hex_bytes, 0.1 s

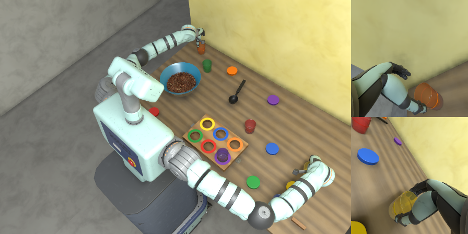R 416 1234 489, 0 100 0, 41 0 91, 47, tips 13 8 105, 18 67 105, 4 68 105. L -12 1193 1297, 6 99 16, -39 17 -91, 70, tips 12 2 104, 18 -80 105, 3 -81 105. Base. Camera 1292, -11 83 54, 99 13 0

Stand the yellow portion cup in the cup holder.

83680B7108008008009AF80080080080080080080080080080080080080080080020F800800800800800800800800800800800800
